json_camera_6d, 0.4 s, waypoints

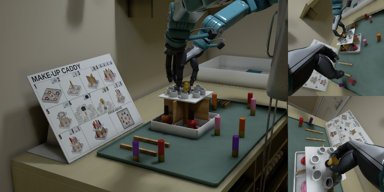R 152 -48 1502, 3 96 29, -98 7 -16, 22, tips 14 27 124, 25 63 126, 6 63 125. L 94 -48 1218, 2 96 29, 21 28 -94, 42, tips 15 -18 124, 23 -75 126, 6 -75 125. Base. Camera 562, -2 -96 -28
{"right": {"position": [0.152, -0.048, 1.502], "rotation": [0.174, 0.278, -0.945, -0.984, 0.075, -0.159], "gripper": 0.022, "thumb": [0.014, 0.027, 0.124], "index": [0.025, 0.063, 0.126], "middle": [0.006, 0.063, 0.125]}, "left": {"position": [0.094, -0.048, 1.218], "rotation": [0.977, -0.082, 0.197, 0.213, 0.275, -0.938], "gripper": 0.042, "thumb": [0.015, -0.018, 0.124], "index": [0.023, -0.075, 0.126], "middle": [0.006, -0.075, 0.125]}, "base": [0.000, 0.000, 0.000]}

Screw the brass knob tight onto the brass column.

{"right": {"position": [0.152, -0.047, 1.501], "rotation": [-0.638, 0.232, -0.734, -0.769, -0.162, 0.618], "gripper": 0.007, "thumb": [0.018, 0.042, 0.120], "index": [0.023, 0.054, 0.123], "middle": [0.006, 0.057, 0.122]}, "left": {"position": [0.094, -0.048, 1.218], "rotation": [0.977, -0.082, 0.197, 0.213, 0.275, -0.938], "gripper": 0.042, "thumb": [0.015, -0.019, 0.124], "index": [0.023, -0.075, 0.126], "middle": [0.006, -0.075, 0.125]}, "base": [0.000, 0.000, 0.000]}
